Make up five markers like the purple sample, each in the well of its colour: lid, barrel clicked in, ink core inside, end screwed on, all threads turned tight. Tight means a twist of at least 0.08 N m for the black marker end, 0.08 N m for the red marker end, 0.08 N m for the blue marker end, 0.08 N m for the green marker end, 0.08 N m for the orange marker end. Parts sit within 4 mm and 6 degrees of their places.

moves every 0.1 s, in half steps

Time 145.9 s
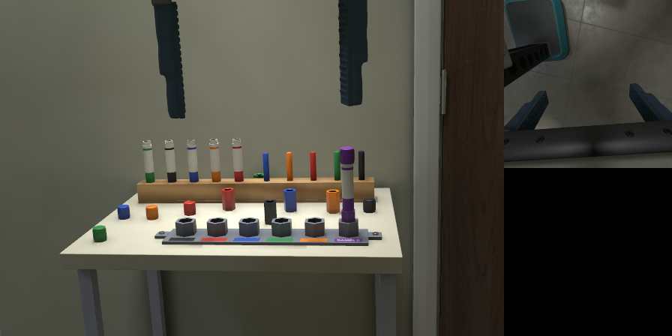C513 R502518355500600500599500515110e417431378

hold
B500500498
B500500492
B500500483
B500500471
R500500500 B500500459
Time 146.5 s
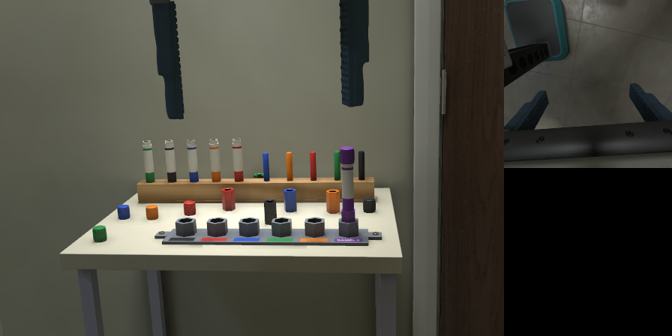C513 R502518353500600500599500513110e418431378

R499500497 B500501447
B500501436
B500502426
B500502417
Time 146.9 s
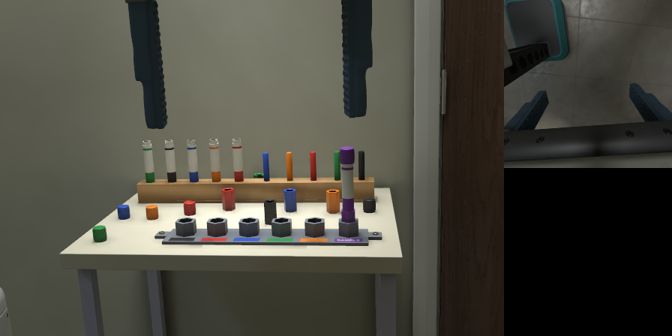C513 R500518343500600500600500503110e419431376

R499500497 B501503407
B501504399
B500506392
R498500499500502500500 B500507386
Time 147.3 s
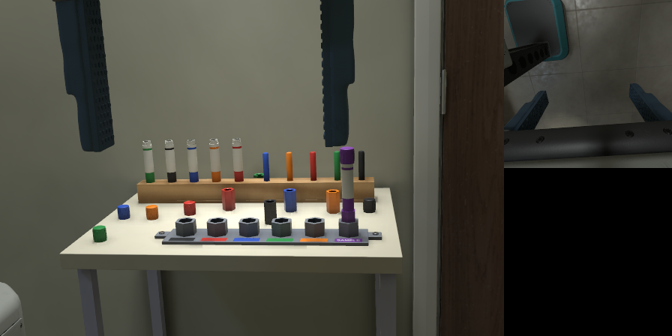C513 R494518322500600500598500482110e421431372

B500507383
R502500501 B500510381
B500512380
B502512376
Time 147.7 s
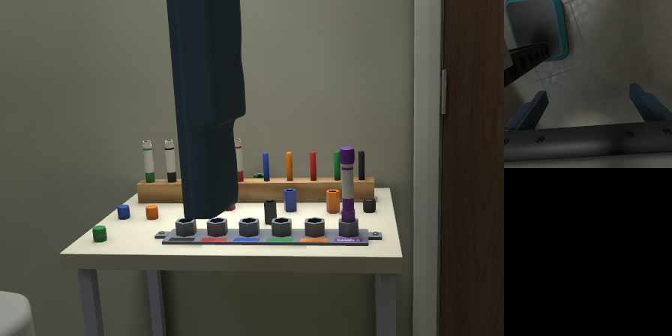C513 R481518300500600500591500459110e423431365

B501515375
B499519380
B499518380
B500518380
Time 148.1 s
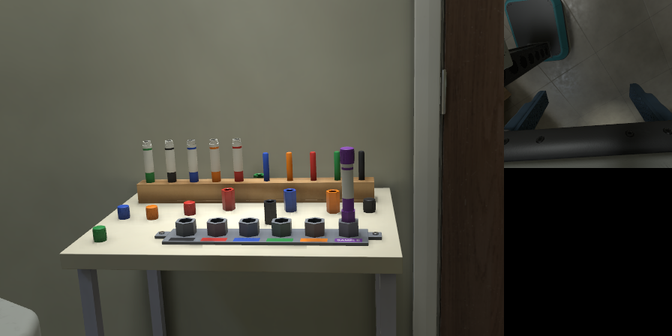C513 R464518284501600500580499440110e423431359

B496523391
B495524406
B498520416
B497524425
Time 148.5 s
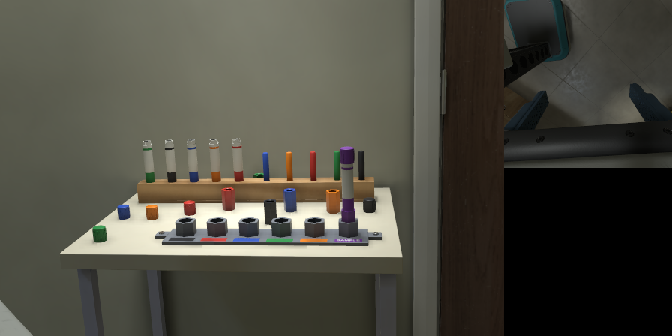C513 R440517269500600499561499421110e420431352

R497500501 B496527439
B499525444
B501526447
B500529457
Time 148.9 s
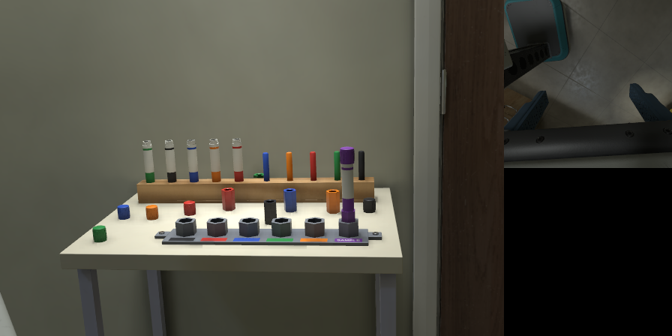C513 R426518261500600500548500412110e417431349

B501529462
R502500501500498500500 B501529468
hold
B502531494
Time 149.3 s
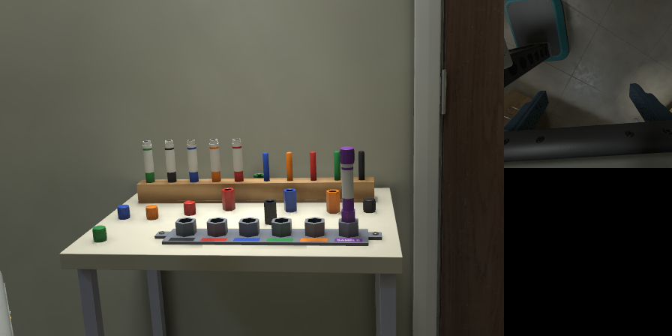C513 R418518260500600500543500410110e416431347

B506531507
R507500500 B510531519
B514530526
R502500501 B518529535
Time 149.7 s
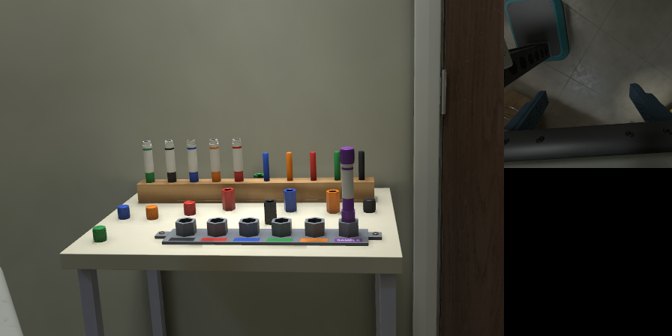C513 R426518263500600500548500412110e419431350

B521529546
B525528555
B527526563
B530525574
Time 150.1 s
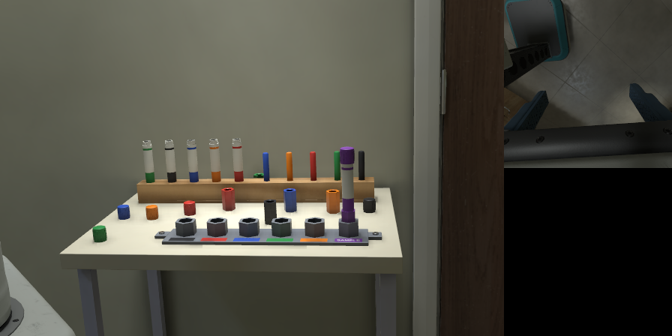C513 R448518273500600500560500420110e428431359

B532525583
B532521586
R500502496 B532521592
B534522596
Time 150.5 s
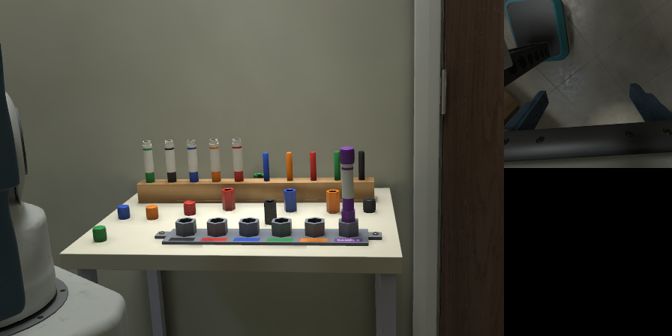C513 R474518290500600500574500433110e440431374

B533517591
B530513585
B531516584
B529515580
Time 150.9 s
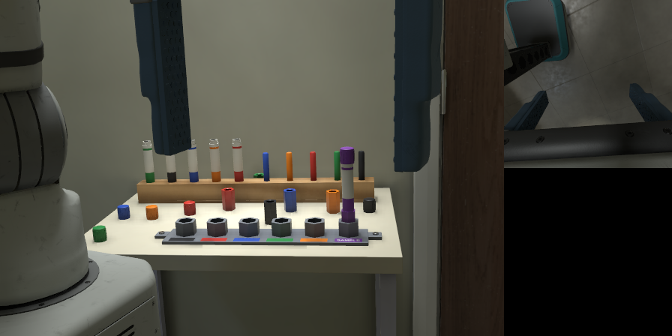C513 R506519325500600500590500457110e448431392

B524509569
R507506485 B522511564
B521514556
B517510547
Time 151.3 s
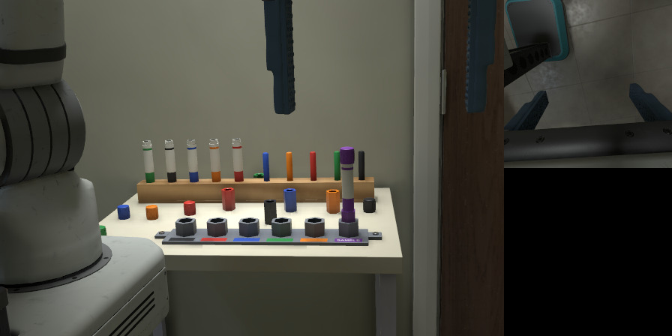C513 R520518350500600500597500474110e451431406

B513509542
B511510534
R494496506 B507510525
B503509518
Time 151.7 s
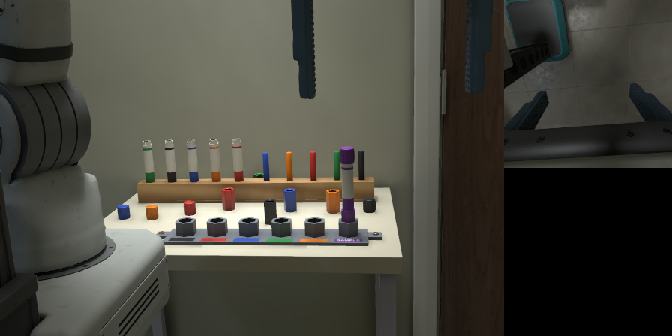C513 R525518366500600499599500484110e452431413

hold
R498500499
hold
hold
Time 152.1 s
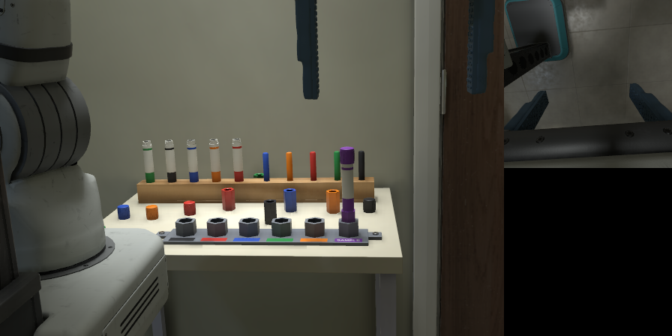C513 R526518366500600500599500485110e452431413

hold
hold
R497496517500500500460 B500500500
R496496537500500500460
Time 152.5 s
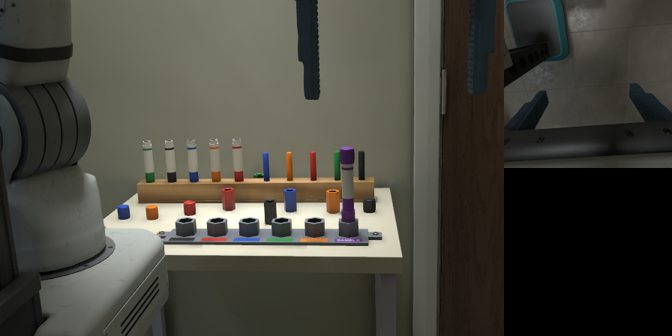C513 R526518367500600500599500485106e452431414

R492500568500500500460
R487510590500500500460
R485518606500500500460
R483522612500500500460
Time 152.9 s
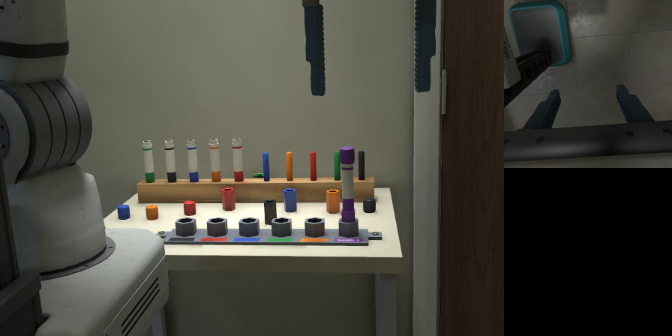C513 R524520383500600499599500485070e445429420

R483526612500500500466
R484526610
R484528610
R483528612
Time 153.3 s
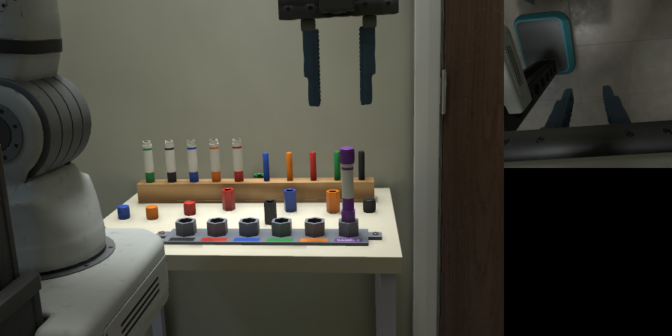C513 R521524403500600499599500485039e438428424

R483530612
R484530610502502501500
R484532610
R486532611
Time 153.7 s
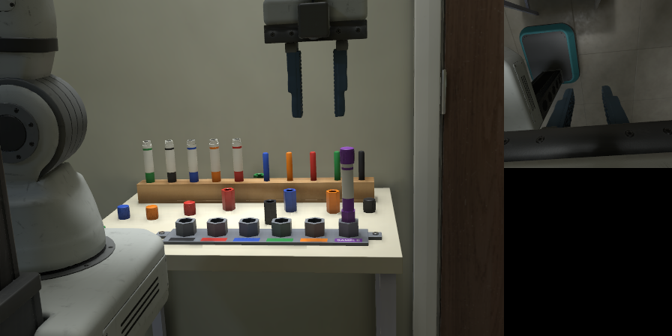C513 R517531427500600499599500484036e436428425

R486532611
R486532611
R484534610
R484534610
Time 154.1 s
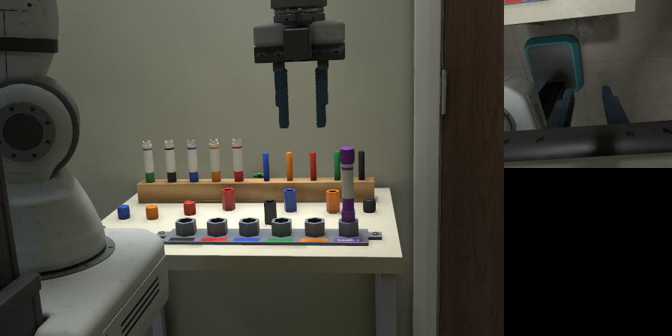C513 R514538449500600499599500484036e441429427

R484534610
R486536611
R486536611
R486536611
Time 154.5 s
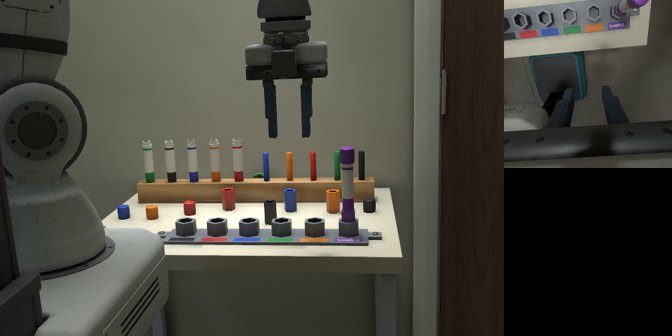C513 R511545471500600499599500484036e449430434

R486538611
R484538610
R485540608
R485540608
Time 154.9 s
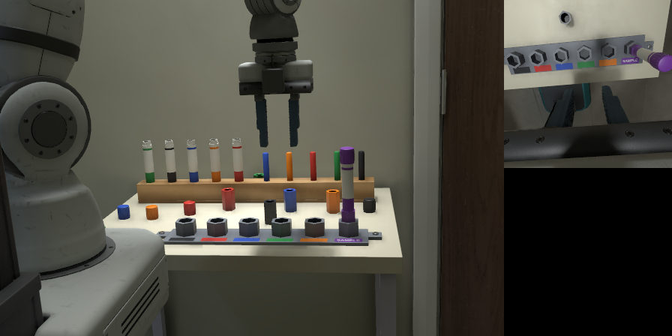C513 R508552493500600499599500484036e457433446

R488542605
R488542600
R490538585
R492532568
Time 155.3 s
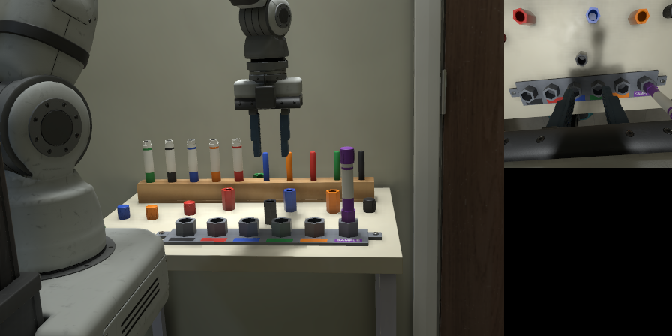C513 R505559510500600499599500484036e462439460

R496526542
R497520524
R499510509500502500500
hold
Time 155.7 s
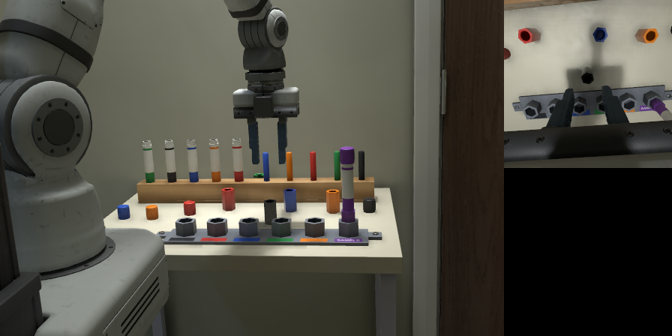C513 R504564518500600500599500484036e464442465

hold
hold
hold
R500514500500496500500
R499528497500492500500
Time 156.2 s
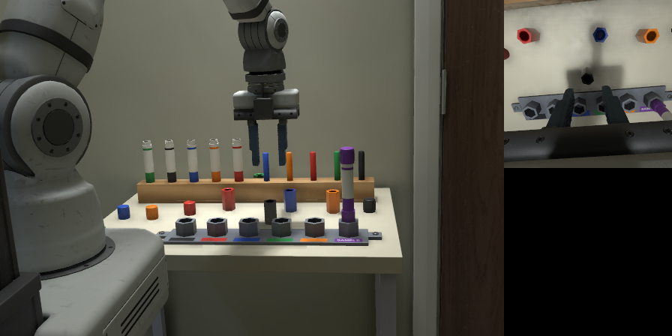C513 R504565518500600500599500484036e465442466

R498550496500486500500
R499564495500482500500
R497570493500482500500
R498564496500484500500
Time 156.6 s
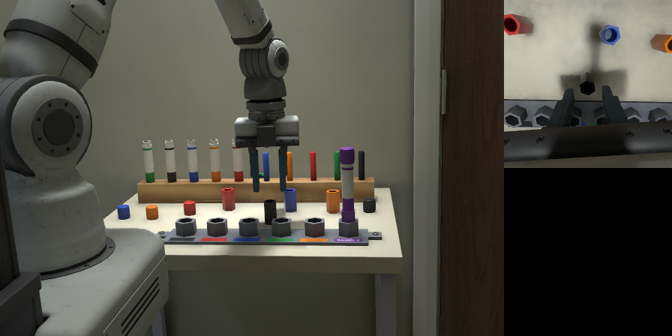C513 R504578517500600499600500496036e469447471

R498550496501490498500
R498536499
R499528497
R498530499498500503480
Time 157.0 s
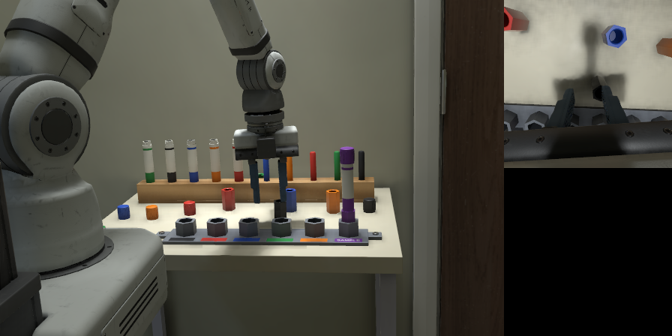C513 R504581517502600501600498500036e471449474

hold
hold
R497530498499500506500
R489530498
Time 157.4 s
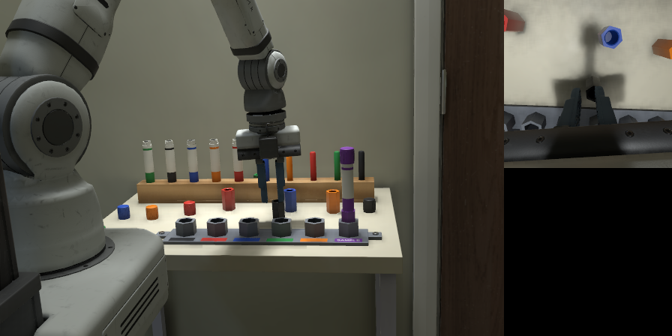C513 R505581518503600501600497500018e471449474

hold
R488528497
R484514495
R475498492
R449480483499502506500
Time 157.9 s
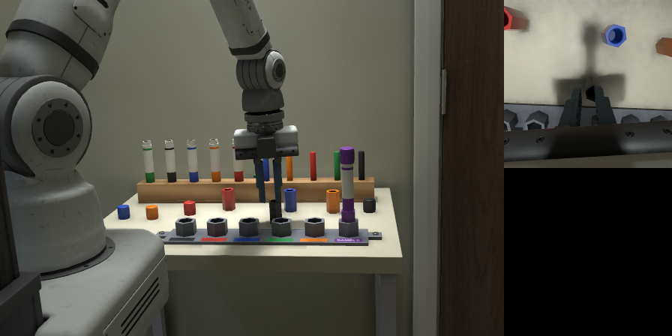C513 R503581517502600500600498500017e470448473

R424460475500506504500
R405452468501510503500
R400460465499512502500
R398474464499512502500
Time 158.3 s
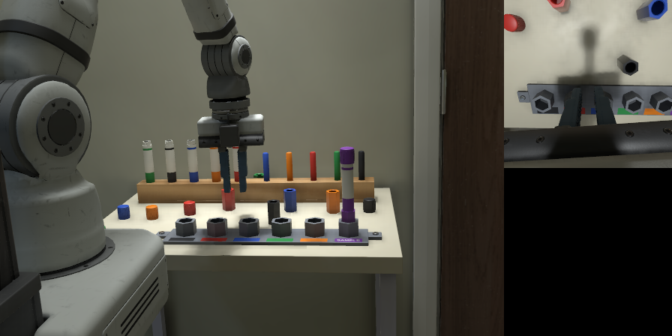C513 R486574511501600500600499494016e458440465

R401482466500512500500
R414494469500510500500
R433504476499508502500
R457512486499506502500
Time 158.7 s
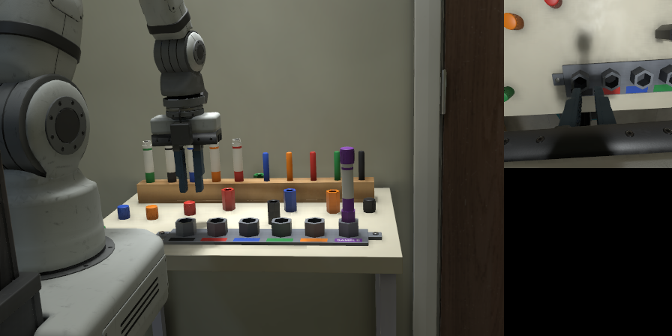C513 R469572505501600500599499487016e449436459

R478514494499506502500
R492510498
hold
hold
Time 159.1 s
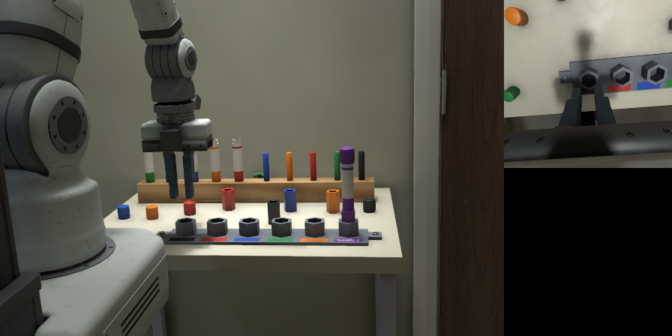C513 R466574504500600499599500484016e449436461

hold
R511490505502498501500
R525478508502494501520
R555474517500492500500
R580480526500490500500
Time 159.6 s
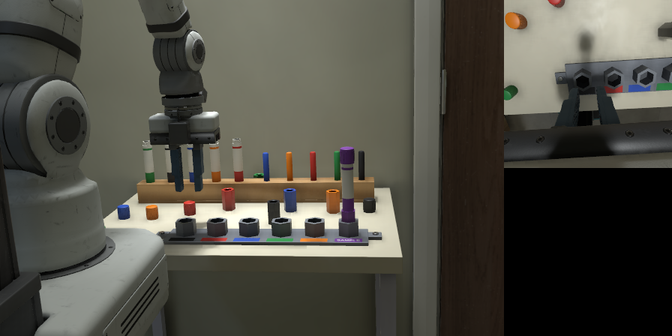C513 R471571505500600500599500488027e450435459

R601490534500490500500
R606498534501490498500
R604506533501490498500
R596514531501488498500
